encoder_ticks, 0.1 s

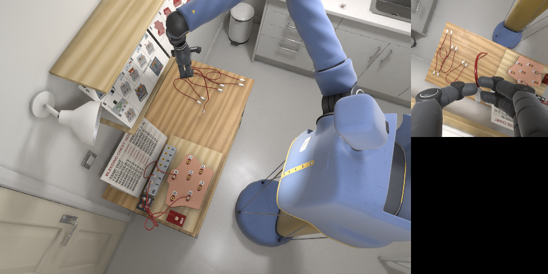R joints 130 32 -131 99 -76 35 37, 760 -267 1352, -13 -5 -99, -33 94 0, 2, tips 0 -15 159, 15 5 162, -15 13 161. Torso joints 915. Base. Camera 389 439 2438, 14 -35 -93, -93 -37 0
3527,2408,562,3174,1187,2444,2474,2,0,-15,159,15,5,162,-15,13,161,915,0,0,2048

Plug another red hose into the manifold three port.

3526,2407,562,3173,1187,2445,2474,0,0,-8,155,15,0,157,-15,6,157,915,0,0,2048
